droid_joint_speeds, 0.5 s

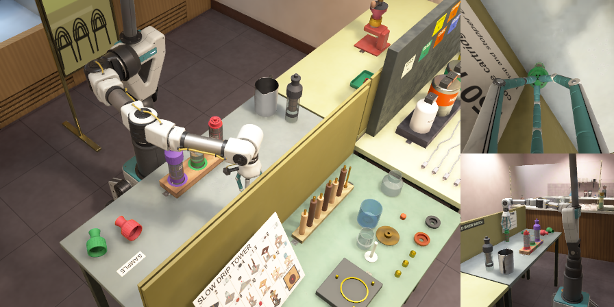R joints 103 19 -96 43 -86 90 84, 756 -136 134, 5 -3 -100, -49 87 -5, 8, tips 0 -8 199, 9 5 198, -11 6 198. Torso joints 266. Base. Camera 1442 -987 1546, -46 50 -73, 75 67 -1

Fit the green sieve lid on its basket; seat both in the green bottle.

[-0.04, -0.06, 0.02, -0.17, 0.04, 0.03, -0.10, 1.00, 0.000, 0.004, -0.003, 0.000, 0.000, 0.000, 0.000, 0.000, 0.000, -0.001, 0.000, 0.000, 0.000]
